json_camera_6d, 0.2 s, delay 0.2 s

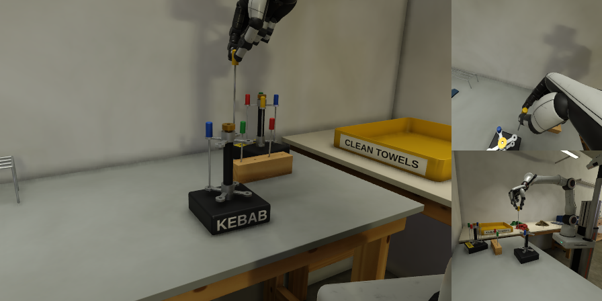R 25 -226 858, -38 92 13, -39 -28 88, 2, tips 21 50 176, 22 82 178, 9 64 89, -14 61 79, -31 59 72. Camera 417, 1 -96 -30
{"arm": {"position": [0.025, -0.226, 0.858], "rotation": [-0.842, -0.280, -0.461, -0.387, -0.281, 0.878], "gripper": 0.002, "thumb": [0.021, 0.050, 0.176], "index": [0.022, 0.082, 0.178], "middle": [0.009, 0.064, 0.089], "ring": [-0.014, 0.061, 0.079], "little": [-0.031, 0.059, 0.072]}}

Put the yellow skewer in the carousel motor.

{"arm": {"position": [0.028, -0.214, 0.845], "rotation": [-0.842, -0.280, -0.460, -0.387, -0.280, 0.879], "gripper": 0.000, "thumb": [0.023, 0.060, 0.173], "index": [0.024, 0.071, 0.175], "middle": [0.009, 0.064, 0.089], "ring": [-0.014, 0.060, 0.080], "little": [-0.030, 0.059, 0.072]}}
